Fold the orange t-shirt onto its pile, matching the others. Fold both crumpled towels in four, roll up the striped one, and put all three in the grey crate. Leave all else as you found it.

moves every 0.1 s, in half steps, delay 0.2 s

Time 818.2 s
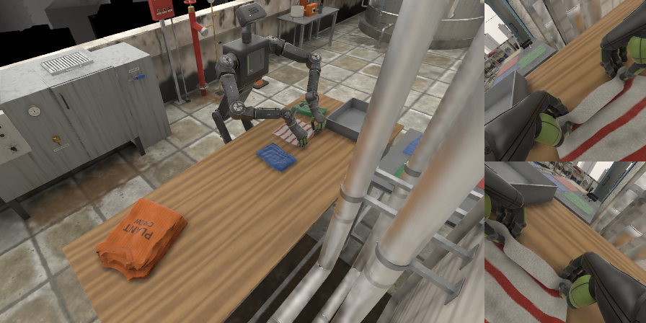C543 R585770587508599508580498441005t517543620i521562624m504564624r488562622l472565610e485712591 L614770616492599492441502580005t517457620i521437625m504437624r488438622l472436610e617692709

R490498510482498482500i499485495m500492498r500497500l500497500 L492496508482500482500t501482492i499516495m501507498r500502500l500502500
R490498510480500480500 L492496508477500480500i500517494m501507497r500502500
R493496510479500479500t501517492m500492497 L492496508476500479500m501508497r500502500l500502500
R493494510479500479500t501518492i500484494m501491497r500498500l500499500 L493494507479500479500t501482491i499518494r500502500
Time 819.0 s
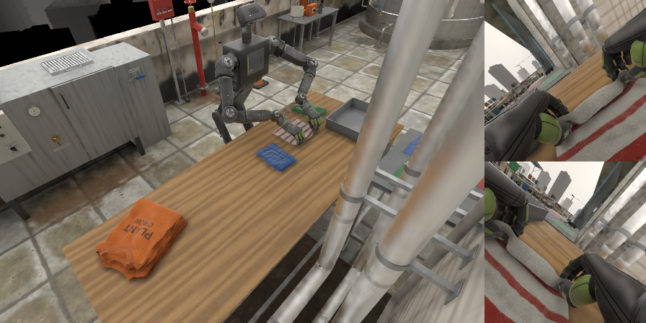C543 R583768589536591481574460447003t518545620i522562625m504563626r488557622l472559610e472723597 L612768618519591464447540574003t518456621i521437626m504438625r488443622l472441610e615705720

R489494511482498482500l500499500 L490494510482500482500t501481491r500501500l500501500e489522509
R487494513482498482500i499481493m501490496r500499500 L489494511482498482500r500501500
R487496513483500483500t501518491m501489496l501499500 L487496513483500483500
R489498514484500484500i500480493r500498500 L486496514484500484500i499520493m500510496r500502500
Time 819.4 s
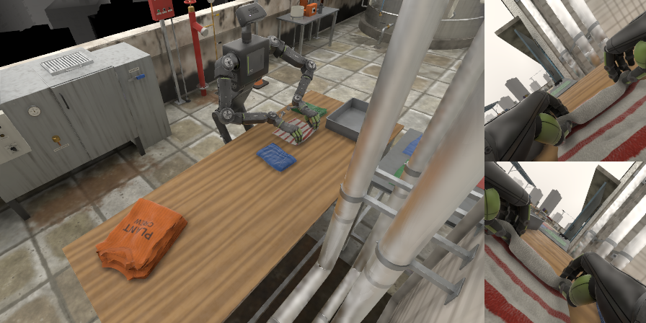C543 R582766590549581468567441455002t517546620i521563626m503563626r488556622l472558610e466729603 L611767619533581451454559567003t518455620i521437626m504438626r488443622l472442610e612712724

R489498514487500487500l500499500 L487498513486500489500
R487500513493500493500l500499500 L487500513492500494500l500501500
R489500511t501519491m501488495 L489500511497500497500t501481491
R489500509497500497500 L489500511497500497500i500521492
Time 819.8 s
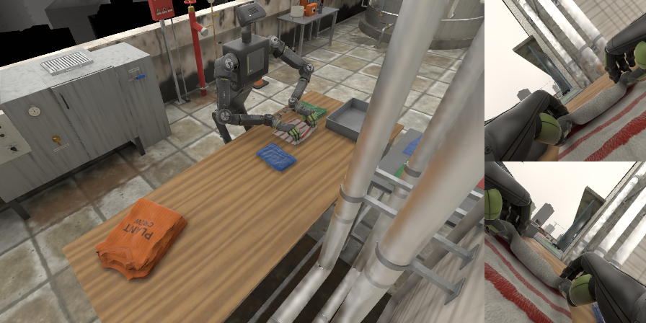C543 R580766593557572461561431461002t518546620i521563626m504562626r487555622l473557610e463733607 L608766621540572443460569560003t517455620i520436626m503438626r487444622l472442610e610715726

R489502509l500499500 L490502510
Ri498479492r500498499
hold
hold
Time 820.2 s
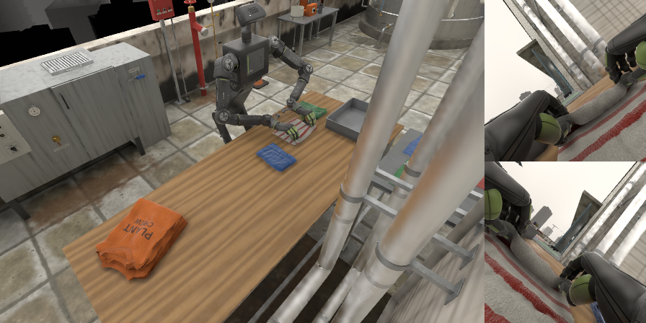C543 R577767594558570459559429462002t518546621i522563626m504562627r487555622l472556610e461734608 L606767623541570442462571559003t517455621i520436626m503438626r487445622l472443610e609717727

Rr500499500
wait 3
R497498503 L497498503
R496502504 L496502504
R494506506 L494506506
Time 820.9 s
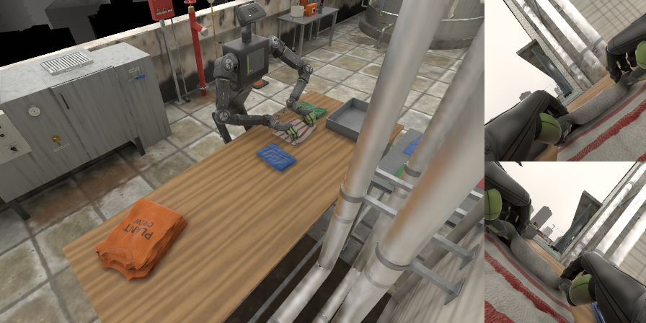C543 R577767595558570459559429462002t517546621i519563626m504562627r487554622l472555610e461734608 L606767623541570442462571559003t517455621i520436626m503438626r487445622l472443610e609717727

R493508507 L493506507
R492506508 L492504508
R492504508 L492504508e500500497
R492502508 L492504508
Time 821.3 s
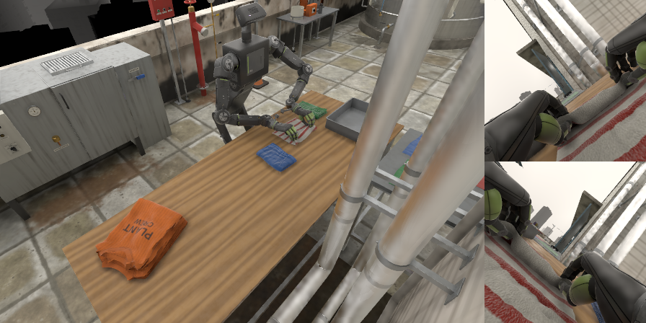C543 R576768596558570459559429462002t517546621i519563626m504562627r487554622l472555610e460735609 L605768625541570442462571559003t517455621i520436626m503438626r487445622l472443610e608718728

R492502508 L492502508
R490502510 L492502508
R490502510 L490500510
R492500508 L492500508
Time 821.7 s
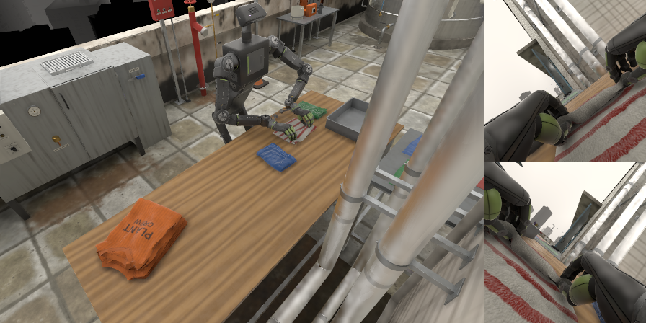C543 R574769597558570459559429462002t517546621i519563626m504562627r487554622l472555610e459735610 L603769626541570442462571559003t517455621i520436626m503438626r487445622l472443610e608718728

hold
hold
hold
R499498501501500501500t501517492i501480493m501489495 L499496501501500501500t501483492i500520493
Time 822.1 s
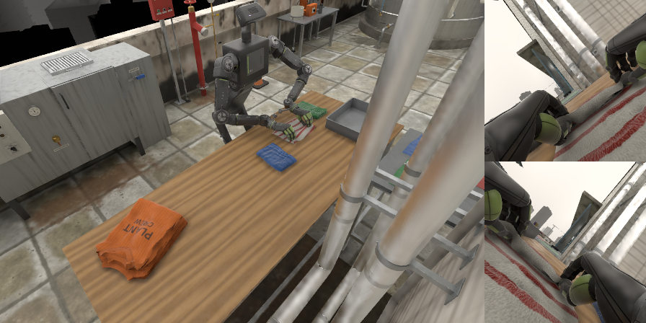C543 R573769598558570459559429462002t517546621i519563626m504562627r487554622l472555610e458735610 L602770627541570442462571559003t517455621i520436626m503438626r487445622l472443610e608719728

R499496501504500504500t500506498i501487496m500493497r500503500l500503500 L499494501504500504500t500493498i501513496m501506497r500498500l500497500
R499494501507502507500t498492502i501495498m500498498r500507500l500505500 L499494501507500507500t498507502i501505498m501502498r500495500l500494500
R499494501510502510500t497487504i500499499m500500499r500508500l501505499 L499494501510500510500t498513503i501502499m501500499r500494499l500494500
R499494501510500510500t497487503l500506500 L500494503511500508500t497512503l500495500
R499494501510500510500t497490502 L497494503510500510500t498509502
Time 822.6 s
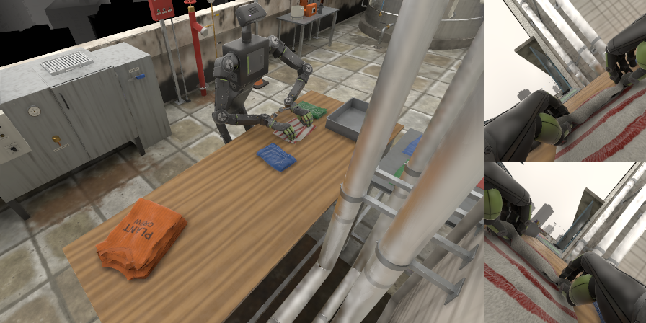C543 R573769599555574462562433459006t517540622i521561626m504562626r487559622l472559610e458734609 L602769627538574445459567562007t517460622i521438626m504439625r487441622l472439610e609717729

R497494503510500510500t498493501e508486480 L497496503510500510500t499503501
R496496504510500510500t499494501 L497494503510500510500t500499500
R496496501510500510500 L497494503510500510500
R496496501510500510500t500494500i500503500m500502500r500502500l500503500 L496496504510500510500t500501499i500497500m500497500r500497500l500498500
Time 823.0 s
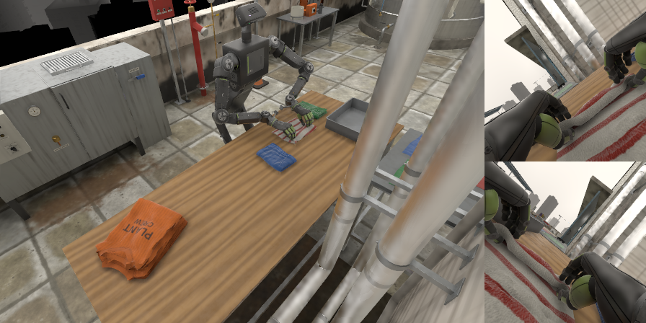C543 R573768599549581468567441454016t514531625i521561626m504562626r487562622l472564610e460732605 L602769628532581451454558567017t515470625i521439625m504438625r487438621l472435610e611714729

R496496504510500510500t500494500 L496496504510500510500t500502500e510482493
R494496506510500510500t500492500i500505500m500504500r500504500l500505500 L494494506508500508500t500504500i500495500m500496500r500495500l500496500
R494496506508500508500t500493500 L493496507508500508500i500497500
R493496507508500508500t500493500i500503500m500504500r500504500l500504500 L494496506508500508500t500504500i500497500m500497500r500496500l500496500
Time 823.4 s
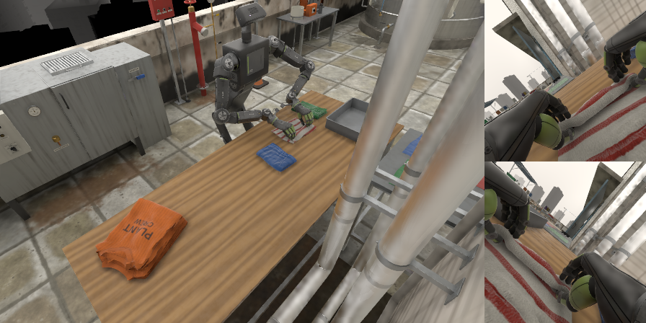C543 R572768600543587475571450450022t514527624i521564626m504564626r487564622l472567610e461729603 L601768629526587457450550571020t515470624i521436625m504436625r487435621l472434610e613711728

R493496507508500508500 L494494506508500508500i500498500
R494496506507500507500t500495500i500502500m500503500r500503500 L493496507507500507500t500503500i500497500m500497500r500498500l500497500
R494496506507500507500 L493498507507500507500i500498500
R493496507506500506500i500502500m500502500r500502500l500502500 L494496506507500507500t500502500i500498500m500498500r500498500l500498500
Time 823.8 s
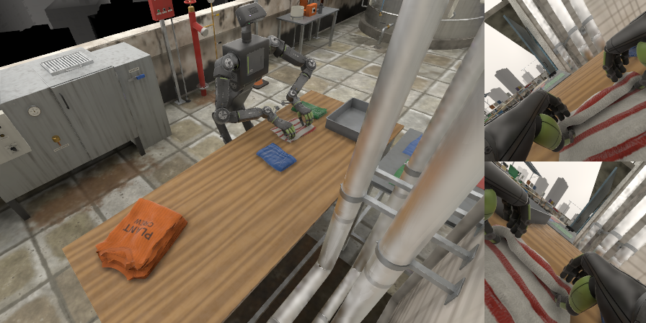C543 R571768601537591480574458447032t514521624i521568626m504568626r487569622l472571610e461727601 L599768630520591463447542574027t515474624i521432625m504432625r487431621l473429610e614709729

R493496507506500506500t501499500 L494496506506500506500
R494496506506500506500i500502500 L493498507506500506500i500499500m500499500
R496496504504500504500t501501501 L494498506506500503500
R497498503503500503500t500503501 L497496503504500501500
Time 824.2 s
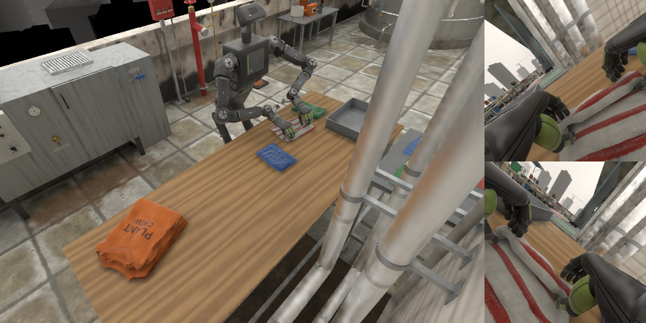C543 R569768603533593485576465445036t515519624i521570626m504570626r487571622l472573610e462726600 L598768631516593467445536575032t514476624i521430625m504430625r487429621l473427610e615708728

R497498503t500503500
L499498501
hold
hold
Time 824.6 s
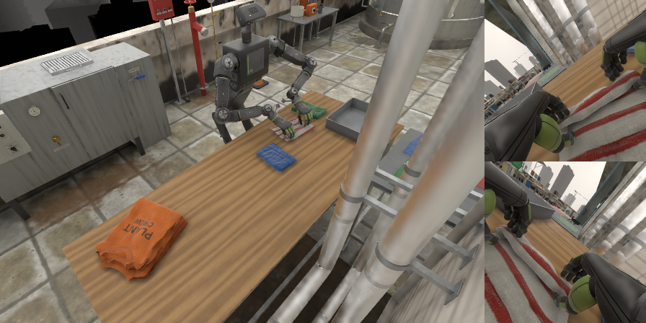C543 R569768603531594486576467445033t515523624i522571626m504570626r487571622l472573610e462726599 L598768632514594470444533576032t514477624i521429625m504429625r487429621l473427610e615707728

hold
R500494500501500501500t500499500i499501500m500501500r500501500l500502500 L500494500501500501500t501502500i500499500m500499500r500499500l500499500
R501490499503500503500t500497500i499503500m500503500r500503500l500503500 L501490499503500503500t501503500i500497500m500497500r500497500l500497500
R503486497504500504500i500502500 L504486496504500504500t500503500
R503486497506500506500t500497500i500503500m500504500r500504500l500503500 L507486493504500504500t500503500i500497500m500497500r500497500l500497500
R504488496508500508500t500498500 L508490492507500507500
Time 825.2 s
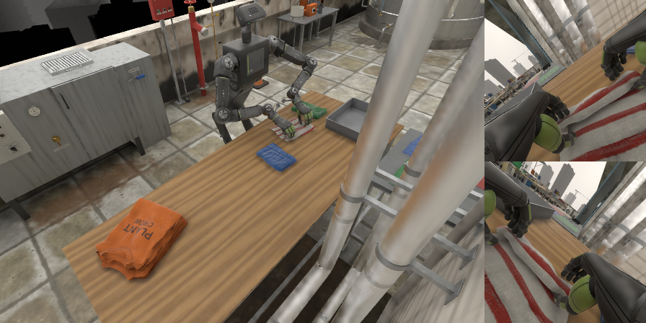C543 R569767603530595488577469444036t515521624i521572626m504572626r487572622l472575610e462725599 L598767632513595471444531577035t515478624i521428625m504428625r487428621l473426610e615706728

R504492496511500511500t500497500i500503500m500503500r500503500l500504500 L510494490510500510500t500503500i500498500m500498500r500498500l500497500
R506496492514500514500 L511496489513500513500t500502500e510472482
R508498492517500517500t500496500i500503500m500503500r500503500l500503500 L513498487516500516500t500502500i500498500m500498500r500498500l500498500
R508498492520500520500 L513500487517500517500
